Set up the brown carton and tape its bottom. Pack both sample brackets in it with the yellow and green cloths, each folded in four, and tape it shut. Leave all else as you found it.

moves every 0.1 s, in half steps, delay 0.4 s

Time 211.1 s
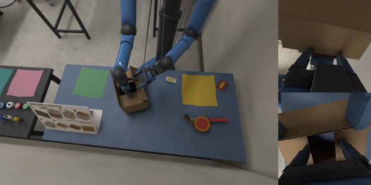C569 R466720337508600502528500404094e473666415 L481700341419555477528500404081e576681417

L492514497497500504500
L492514497
L492514497498500501500
L492514497
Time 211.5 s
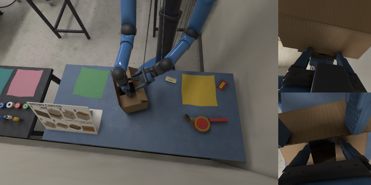C569 R466720337508600502528500404094e473666415 L479702341416549476528501404081e576681418

L492514497500500500500
L492514497500500500500
L492514497
L492514497
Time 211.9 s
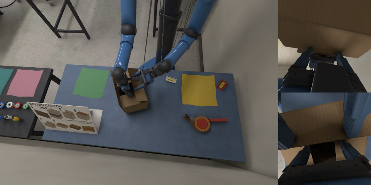C569 R466720337508600502528500404094e473666415 L478704340415547475528500404081e576681418

L492514497500500500500
L493514499
L495514498
L495512498
